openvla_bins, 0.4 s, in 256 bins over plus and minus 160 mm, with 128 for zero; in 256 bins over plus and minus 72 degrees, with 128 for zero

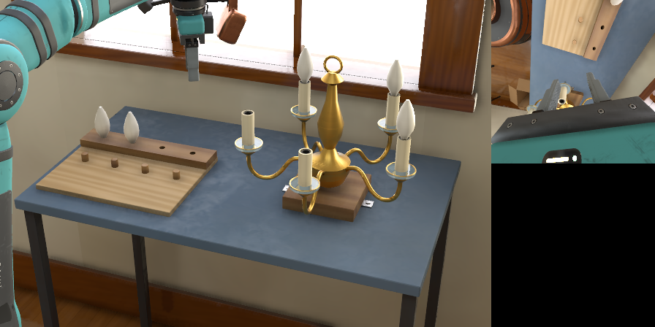R -107 -189 1639, 2 87 49, -14 -49 86, 51. Base. Camera 912, -1 -87 -49

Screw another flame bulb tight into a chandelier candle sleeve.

77 134 182 127 110 117 117 128 128 128
